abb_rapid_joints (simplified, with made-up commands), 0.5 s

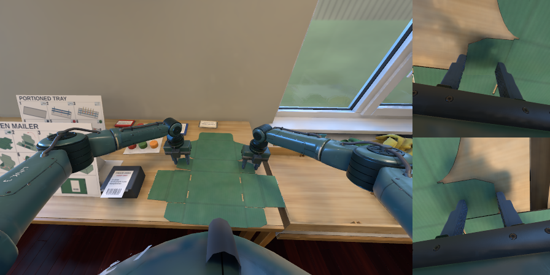R joints 73 24 -97 61 85 -68 38, 556 -168 14, 0 5 -100, 0 -100 -5, 49. L joints 71 27 -92 67 81 -71 42, 547 159 31, 1 -7 -100, 2 -100 7, 49. Torso joints 440. Base. Camera 111 7 576, 75 6 -66, 8 -100 0
T_ROB_R: MoveAbsJ [72.5,24.3,-97.1,60.9,84.9,-68.4,37.8], v10, fine, tool0;
T_ROB_R: g_MoveTo 49.0;
T_ROB_L: MoveAbsJ [71.3,26.8,-91.7,66.8,81.4,-71.3,42.2], v10, fine, tool0;
T_ROB_L: g_MoveTo 49.4;
Set_torso [439.9];
Set_base [0.0,0.0,0.0];

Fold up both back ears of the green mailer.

T_ROB_R: MoveAbsJ [71.4,23.4,-96.7,59.2,85.8,-67.2,36.1], v20, fine, tool0;
T_ROB_R: g_MoveTo 48.3;
T_ROB_L: MoveAbsJ [73.1,24.8,-87.4,68.6,85.3,-73.3,43.4], v150, fine, tool0;
T_ROB_L: g_MoveTo 47.9;
Set_base [-0.1,0.1,0.0];
